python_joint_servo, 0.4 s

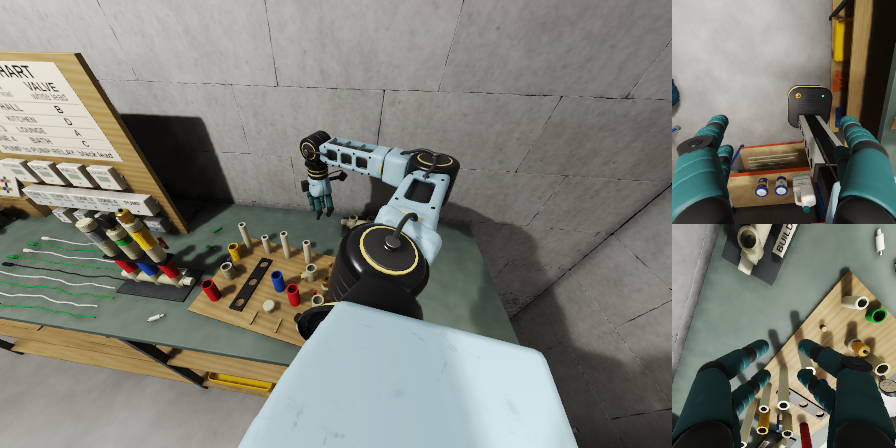R joints 101 112 -103 93 -94 87 34, 278 -625 189, 0 0 -100, -62 79 0, 30, tips 19 -23 131, 19 23 131, -19 23 131, -19 -23 131. L joints 131 78 -93 134 -57 109 -28, 291 259 396, 0 0 -100, 0 -100 0, 112, tips 19 66 131, 19 -66 131, -19 -66 131, -19 66 131. Torso joints 778. Base. Head -74 43. Camera 74 -81 664, 20 -71 -68, -96 -27 0
right.servo_j([1.761, 1.947, -1.795, 1.619, -1.647, 1.526, 0.588])
right.gripper.move(0.030)
right.move_thumb(0.019, -0.023, 0.131)
right.move_index(0.019, 0.023, 0.131)
right.move_middle(-0.019, 0.023, 0.131)
right.move_ring(-0.019, -0.023, 0.131)
left.servo_j([2.286, 1.353, -1.631, 2.338, -0.994, 1.907, -0.488])
left.gripper.move(0.112)
left.move_thumb(0.019, 0.066, 0.131)
left.move_index(0.019, -0.066, 0.131)
left.move_middle(-0.019, -0.066, 0.131)
left.move_ring(-0.019, 0.066, 0.131)
torso.move(0.778)
base.move(0.000, 0.000, 0.000)
head.move(-1.300, 0.747)

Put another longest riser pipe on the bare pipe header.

right.servo_j([1.710, 1.672, -1.840, 1.616, -1.595, 1.442, 0.862])
head.move(-1.297, 0.747)
